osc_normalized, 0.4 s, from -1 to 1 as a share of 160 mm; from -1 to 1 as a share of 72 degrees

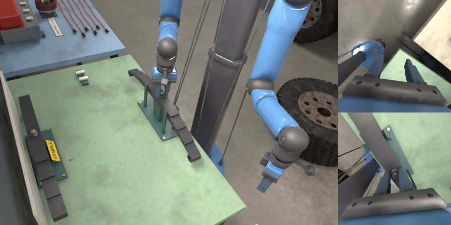R 240 -109 999, 0 0 -100, 72 -70 0, 25. L 350 411 992, 0 1 -100, 100 0 0, 58. Base. Camera 977 365 1775, -61 -35 -71, -59 80 10

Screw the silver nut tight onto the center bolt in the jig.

[0.001, 0.000, -0.002, 0.000, 0.000, 0.076, 0.46, 0.000, 0.000, 0.000, 0.000, 0.000, 0.000, -0.23, 0.000, 0.000, 0.000]
